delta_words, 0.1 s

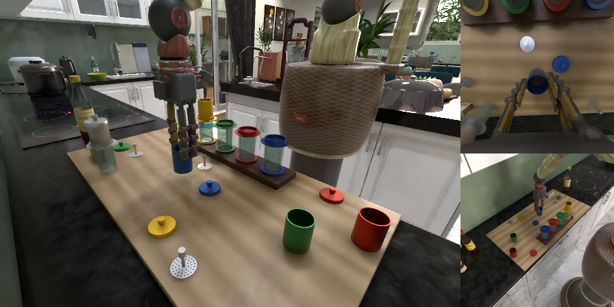R -121 229 512, 0 100 -1, 70 0 -72, 47. Camera 341, 0 43 90, 100 -1 0

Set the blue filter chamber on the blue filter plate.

R right 39 up 30 away 4 tipaway 0 close 9
